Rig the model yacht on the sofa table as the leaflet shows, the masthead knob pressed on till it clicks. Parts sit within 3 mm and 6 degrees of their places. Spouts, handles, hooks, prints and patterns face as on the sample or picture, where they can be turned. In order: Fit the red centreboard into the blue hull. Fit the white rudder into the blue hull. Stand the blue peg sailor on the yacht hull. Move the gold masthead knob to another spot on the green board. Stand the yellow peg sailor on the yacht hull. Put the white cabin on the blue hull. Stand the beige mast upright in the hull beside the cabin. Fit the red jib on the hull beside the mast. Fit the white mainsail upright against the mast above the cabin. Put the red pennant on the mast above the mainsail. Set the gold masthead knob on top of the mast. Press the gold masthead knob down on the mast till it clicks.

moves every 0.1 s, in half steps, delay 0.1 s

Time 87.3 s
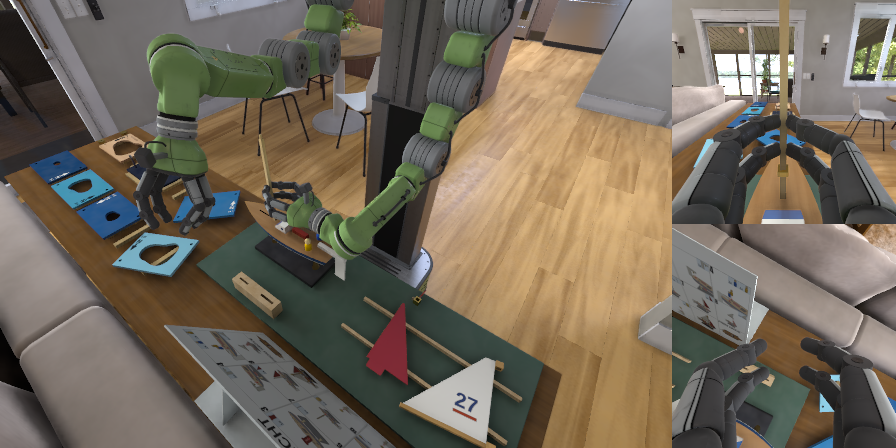C545 R429599351480589458402486517037t518474647i518527647m482526646r482474646e472563445 L460629408422498563563502578001t519507645i518491645m482491645r482508646e559613424

L501512504
hold
hold
R499496496 L500504506497500497500t500484492i500526486m500525487r500476487
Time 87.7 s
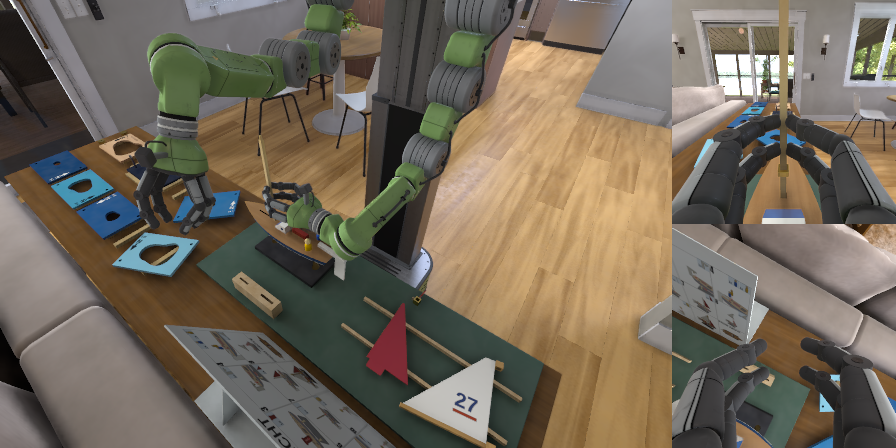C545 R429599351480589458402486517037t518474647i518527647m482526646r482474646e472563445 L460629408422497563563502578001t519507645i518491645m482491645r482508646e559612424

R501490489 L498500507t499500500i500501500m500501500r500499500
R503482479 L498498504t500501500i500499500m500499500r500501500
R505476472 Lt500501500i500499500m500499500r500501500
R506472468 L500500503t500501499i500499499m500499499r500501499
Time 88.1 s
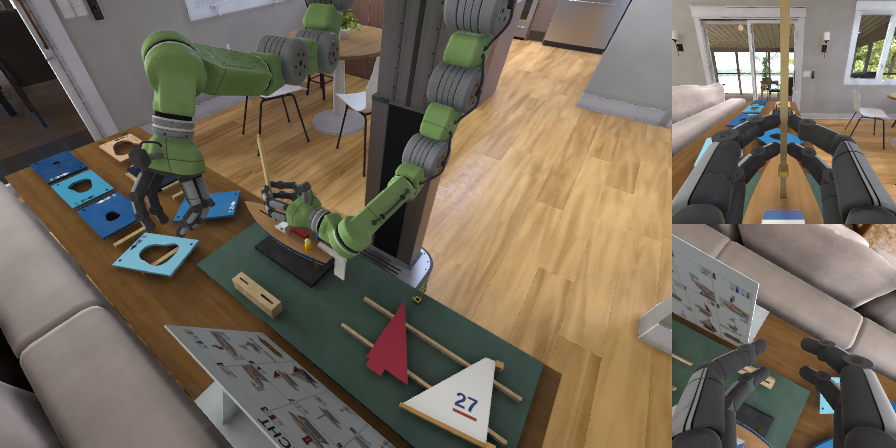C545 R429596346481589458402486517037t518474647i518527647m482526646r482474646e472559442 L460629408422499563563502578006t519510646i518488646m482489646r482511646e560613424

R505472469 Lt500502499i500498499m500498499r500501499
R504478478 L507500499t500509500i500491500m500491500r500509500
R504486486 L513500494t500515501i500485501m500485501r500516501
L521498487t500518501i500482501m500482501r500519501
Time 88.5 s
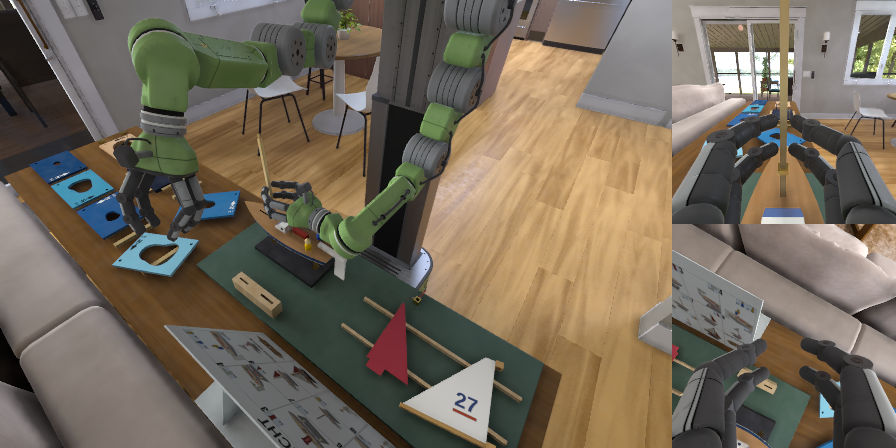C545 R430592341480589458402486517037t518474647i518527647m482526646r482474646e471552437 L461629407422499563563502578023t519519646i518481646m482481646r482519646e560613424

R501496501 L530498479497502500500t500518500i500482500m500482500r500518500
L534500470495502497500t500517500i500482500m500482500r500518500
L538500464490504495500t500517500i500482500m500481500r500518500
L538498461482506492500t500517500i500481500m500481500r500518500
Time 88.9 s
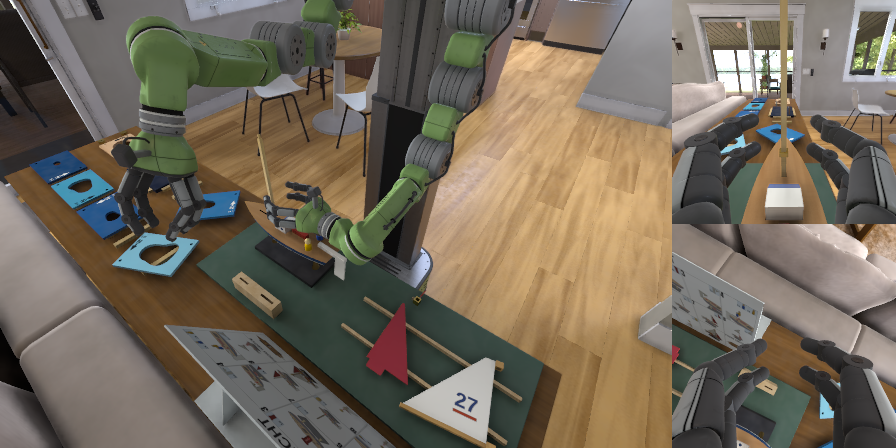C545 R430592341480589458402486517037t518474647i518527647m482526646r482474646e471552437 L468630401423503564564504577068t519542647i518458647m482459647r482541647e561612422

L534498460475508490500t500517500i500481500m500481500r500518500
L531498459470508487500t500516500i500484500m500484500r500517500
L531498459468510485500
L531500459467510484500
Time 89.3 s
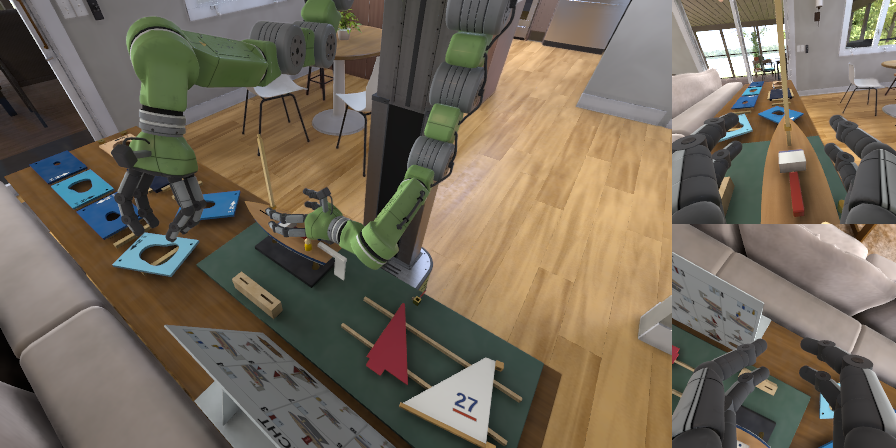C545 R430592340480589458402486517037t518474647i518527647m482526646r482474646e471552437 L475630392428523566569513571108t519562647i518438647m482438647r482562647e561610417

L530502458467510484500
L530502458467510484500
L531502457466510485500
L531506457466510485500
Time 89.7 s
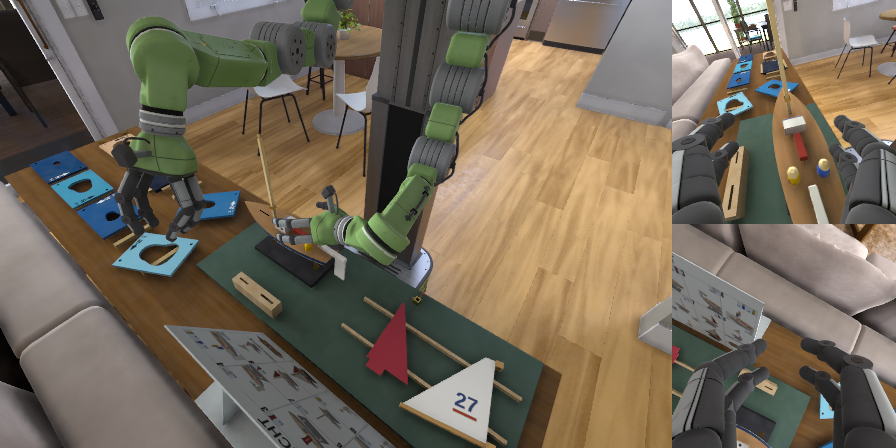C545 R430592340480589458402486517037t518474647i518527647m482526646r482474646e471552437 L482632382437547562576521562111t519564647i518437647m482437647r482564647e559607411

L531508457467510484500m500499500
L533508455467510484500
L533510455467510484500
L533514455467510484500
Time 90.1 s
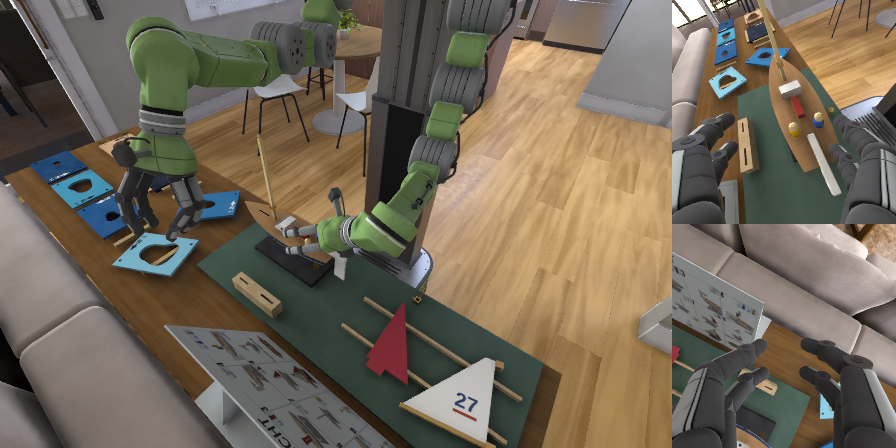C545 R430592340480589458402486517037t518474647i518527647m482526646r482474646e471552437 L489635372448567552583526550111t519564647i518437647m482436647r482564647e558604407

L533514455466510485500
L534514454466510485500
L535518455468510485500
L535518455467510484500
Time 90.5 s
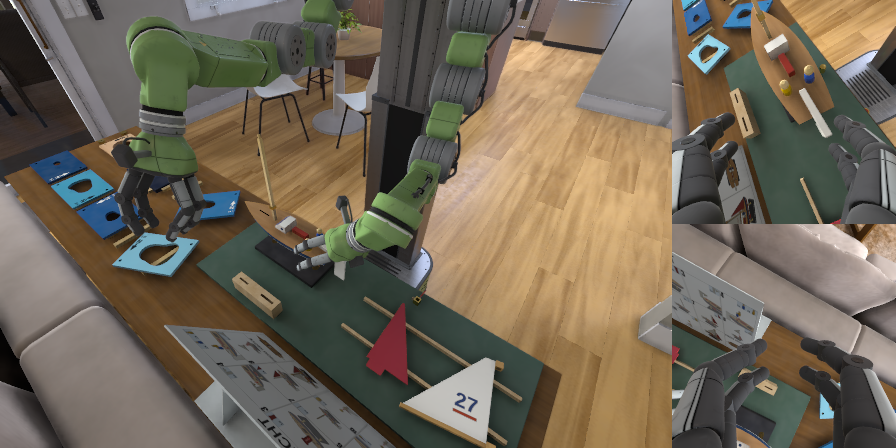C545 R430592340480589458402486517037t518474647i518527647m482526646r482474646e471552437 L497639361459583537589527537111t519564647i518437647m482436647r482564647e557603405

L534518454466510485500
L534520454466510485500
L536522453467508484500
L537522451467508484500
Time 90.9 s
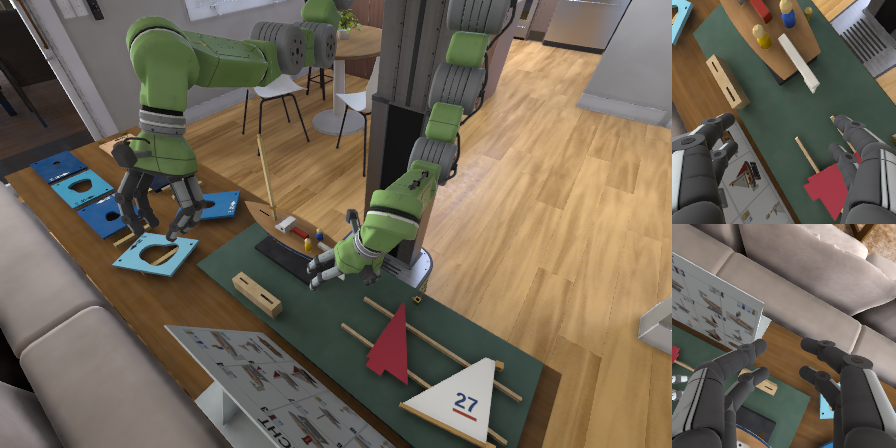C545 R430592340480589458402486517037t518474647i518527647m482526646r482474646e471552437 L505644349471594518594524524111t519564647i518437647m482436647r482564647e557604405

L537524451466510485500
L537524451466510485500
L539524450466510485500
L537526448466508485500
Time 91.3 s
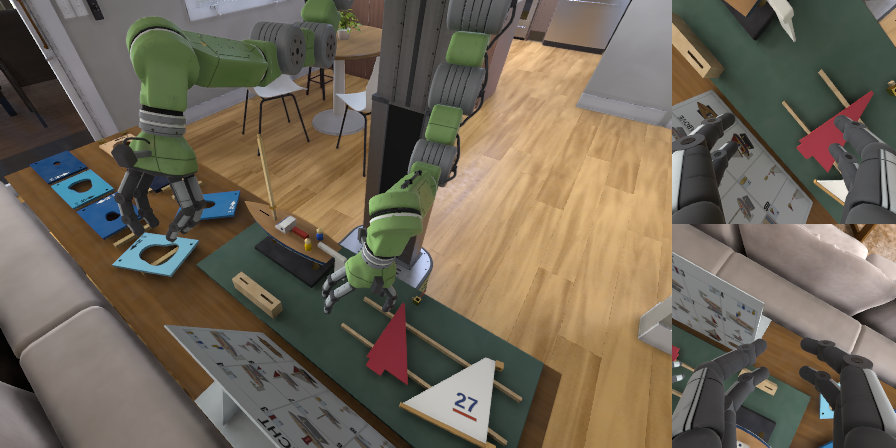C545 R430592340480589458402486517037t518474647i518527647m482526646r482474646e471552437 L513650337482598496598518511111t519564647i518437647m482436647r482564647e558606407

L537530448464508484500
L539530447464510484500
L540532449466510485500
L538536453468508488500
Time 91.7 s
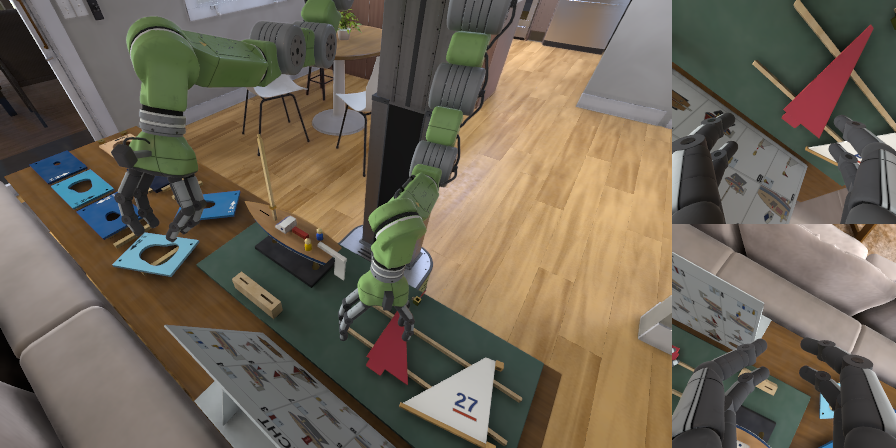C545 R430592340480589458402486517037t518474647i518527647m482526646r482474646e471552437 L522656325493596473600508501111t519564647i518437647m482436647r482564647e561609410

L532538458471508488500
L525538468476506491500
L517538480482504495500
L509530492
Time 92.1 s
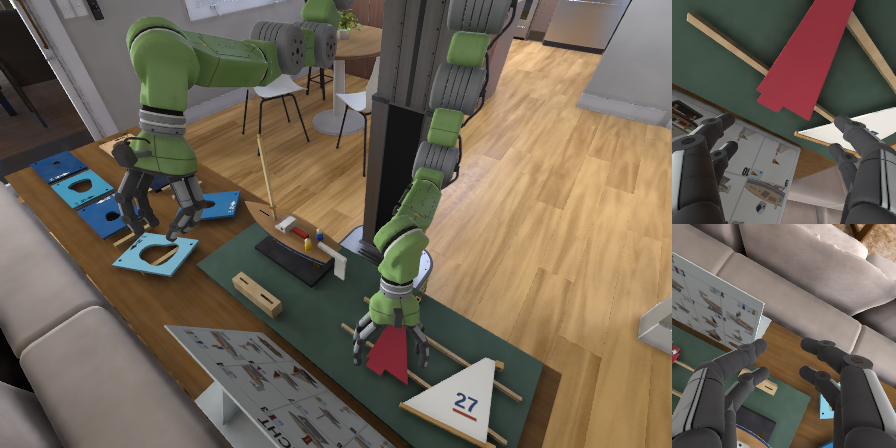C545 R430592340480589458402486517037t518474647i518527647m482526646r482474646e471552437 L528664316497591458600501495111t519564647i518437647m482436647r482564647e563611413

L503522500496500498500
L498510501
hold
L500500503
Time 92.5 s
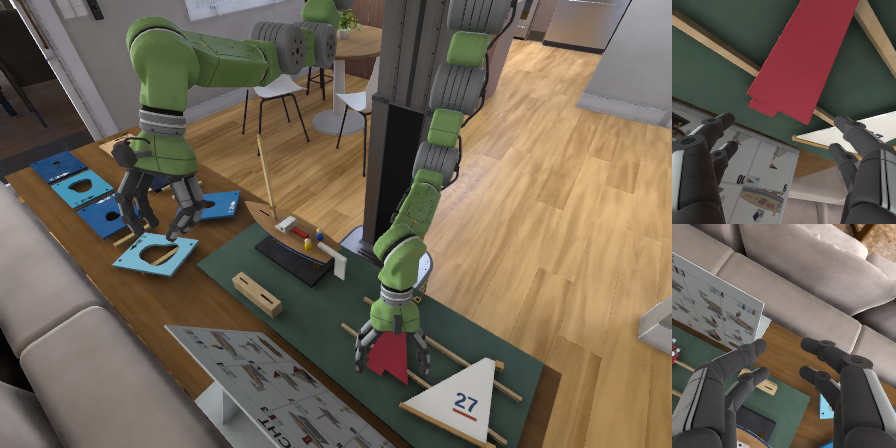C545 R430592340480589458402486517037t518474647i518527647m482526646r482474646e471552437 L528668316498590456600500495111t519564647i518437647m482436647r482564647e563611413

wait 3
L498498504
hold
hold
R500496506
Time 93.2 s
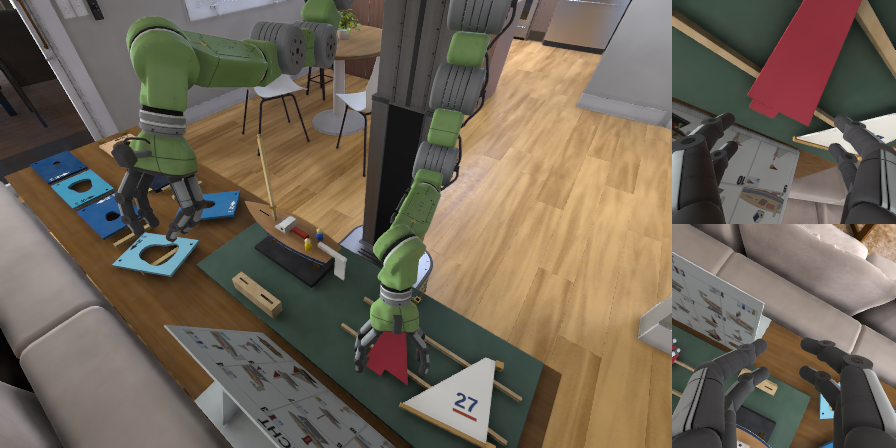C545 R430592340480589458402486517037t518474647i518527647m482526646r482474646e471552437 L528668316498590456600500495111t519564647i518437647m482436647r482564647e563611414

hold
hold
L501508504t500495500i500504500m500504500r500496500
L500520506
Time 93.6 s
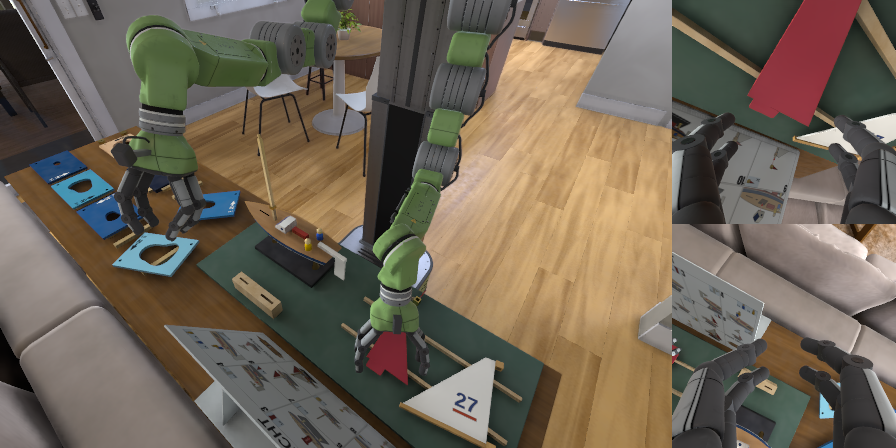C545 R430592341480589458402486517037t518474647i518527647m482526646r482474646e471552437 L528669316498590456600500495109t519563647i518438647m482437647r482563647e563611414

L500526506t500496500m500504500
L500524503t500498500i500504500m500504500r500496500
L501518504t500498500i500504500m500504500
L500510503t500498500r500496500
